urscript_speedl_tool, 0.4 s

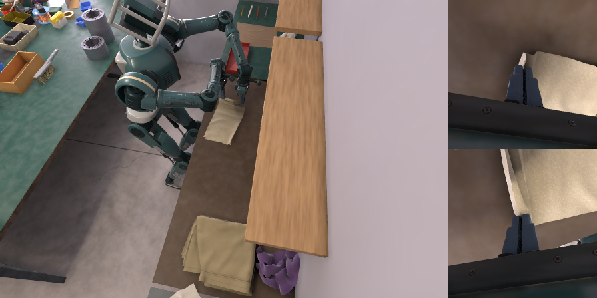R -3 1084 1042, 17 96 -20, -30 -15 -94, 3. L 111 1087 1006, 1 99 -15, -31 -14 -94, 2. Base. Camera 1929, 0 85 53, 100 0 0

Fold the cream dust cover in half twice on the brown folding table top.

speedl(in_tool([0.016, 0.055, -0.069, -0.03, 0.02, -0.01]), a=5) # right
rq_move(246) # right
speedl(in_tool([0.007, 0.048, -0.077, -0.06, 0.01, -0.02]), a=5) # left
rq_move(255) # left
set_base([0.000, 0.000, 0.000])
